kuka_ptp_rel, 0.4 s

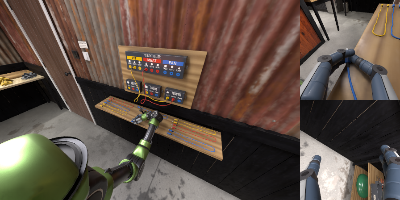R joints 6 -40 132 18 -63 27, 383 -244 738, 85 -24 -47, 23 -63 74, 126, tips 0 -75 146, 12 74 147, -12 74 147. L joints 3 27 81 -59 -80 167, 596 452 875, -40 79 -46, 91 39 -13, 0, tips 0 6 142, 12 2 142, -12 -13 148. Torso joints 491. Base. Head 27 34. Camera 111 41 1515, 73 38 -57, 46 -89 0

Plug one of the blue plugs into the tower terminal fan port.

L: PTP_REL {A1 -0.04, A2 0.12, A3 0.84, A4 0.12, A5 -0.53, A6 -0.80}
L: GRIP(0.1)
L: SET_index({index_x 0.0, index_y -0.9, index_z 0.9})
